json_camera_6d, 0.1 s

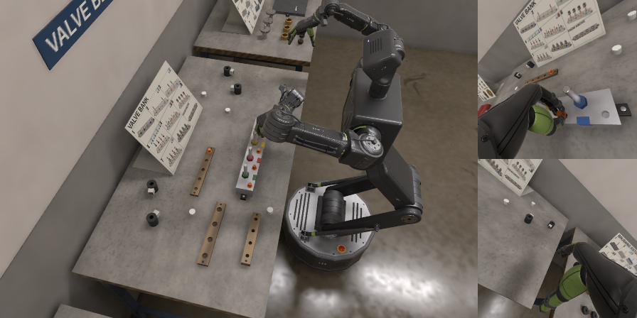R 309 -572 1683, 2 60 80, -97 -18 15, 96, tips 15 -12 123, 23 106 124, 6 106 125, -10 40 66, -21 39 60. L 110 -120 1513, -4 62 79, 97 -15 17, 5, tips 15 -36 124, 24 -56 125, 6 -56 125, -10 -43 56, -22 -41 51. Base. Camera 1212, -1 -61 -80
{"right": {"position": [0.309, -0.572, 1.683], "rotation": [-0.236, 0.776, -0.584, -0.972, -0.179, 0.154], "gripper": 0.096, "thumb": [0.015, -0.012, 0.123], "index": [0.023, 0.106, 0.124], "middle": [0.006, 0.106, 0.125], "ring": [-0.010, 0.040, 0.066], "little": [-0.021, 0.039, 0.060]}, "left": {"position": [0.110, -0.120, 1.513], "rotation": [-0.221, -0.774, 0.594, 0.974, -0.149, 0.168], "gripper": 0.005, "thumb": [0.015, -0.036, 0.124], "index": [0.024, -0.056, 0.125], "middle": [0.006, -0.056, 0.125], "ring": [-0.010, -0.043, 0.056], "little": [-0.022, -0.041, 0.051]}, "base": [0.000, 0.000, 0.000]}

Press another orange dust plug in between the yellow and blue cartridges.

{"right": {"position": [0.309, -0.572, 1.683], "rotation": [-0.236, 0.777, -0.583, -0.972, -0.180, 0.154], "gripper": 0.096, "thumb": [0.015, -0.012, 0.123], "index": [0.023, 0.106, 0.124], "middle": [0.005, 0.106, 0.125], "ring": [-0.010, 0.040, 0.066], "little": [-0.021, 0.039, 0.060]}, "left": {"position": [0.109, -0.115, 1.515], "rotation": [-0.221, -0.774, 0.594, 0.974, -0.150, 0.168], "gripper": 0.000, "thumb": [0.016, -0.047, 0.120], "index": [0.022, -0.049, 0.123], "middle": [0.006, -0.051, 0.123], "ring": [-0.010, -0.043, 0.056], "little": [-0.021, -0.041, 0.052]}, "base": [0.000, 0.000, 0.000]}
